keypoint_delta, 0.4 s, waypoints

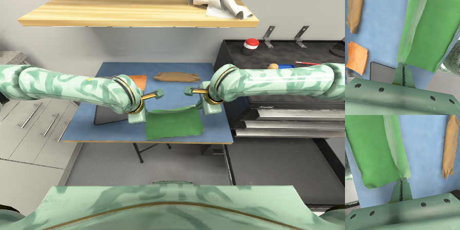R 114 399 293, -14 93 34, -14 -36 92, 3. L -115 400 262, 3 93 37, 14 36 -92, 3. Base. Head 0 58. Camera 1301, 0 85 53, 100 0 0

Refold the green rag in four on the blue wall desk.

R503513478502505483501504493 L505514476499503492498501500 B500500501
